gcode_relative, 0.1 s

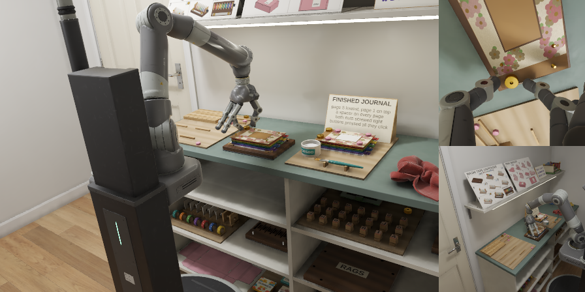R 551 -5 900, 0 0 -100, -90 43 0, 39, tips 0 -33 176, 30 122 159, 0 30 178, -30 120 161. Base. Camera -722 -909 1435, 71 60 -37, 61 -79 -11

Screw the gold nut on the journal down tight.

G91 G1 X0.6 Y0.9 Z4.5 A0.0 B0.0 C0.0 S39.5
